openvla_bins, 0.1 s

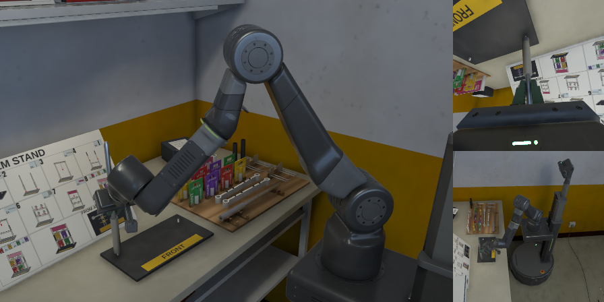R -288 148 1086, -37 42 83, -85 19 -48, 11. Base. Camera 708, 1 -92 -38

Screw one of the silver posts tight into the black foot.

128 129 129 128 128 128 1 128 128 128
